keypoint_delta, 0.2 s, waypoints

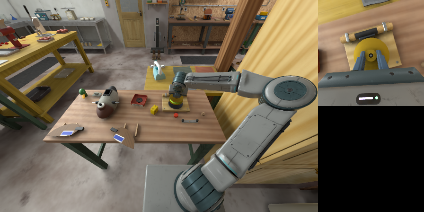R 126 495 564, 8 87 48, 98 2 -19, 28. Camera 601, 0 73 68, 100 0 0

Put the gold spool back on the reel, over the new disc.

R501513500527500495472499506
